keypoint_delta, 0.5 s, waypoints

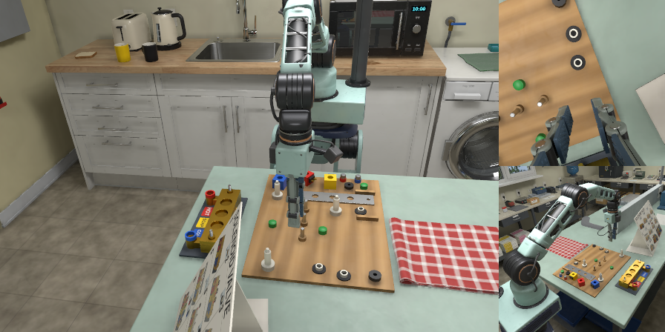R 73 551 712, 1 100 -1, -30 -1 -95, 29. Base. Camera 709, -3 51 86, 100 5 0

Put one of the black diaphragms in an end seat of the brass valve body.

R550585477493499502504499499 B500500500
